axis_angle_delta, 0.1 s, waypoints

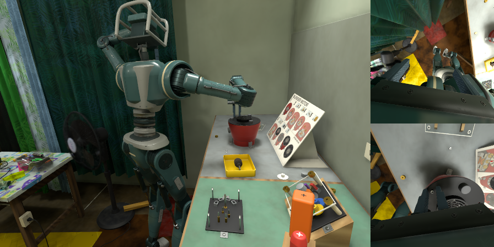R 478 -249 159, 0 1 -100, 56 -83 0, 20. L 247 252 523, 0 0 -100, 0 -100 0, 110. Base. Camera -627 -983 541, 64 70 -30, 72 -69 -8

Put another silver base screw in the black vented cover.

right position: 0.7 -0.2 1.1; rotation: -0.17 -0.78 0.60 0.3
base: 0.0 0.0 0.0
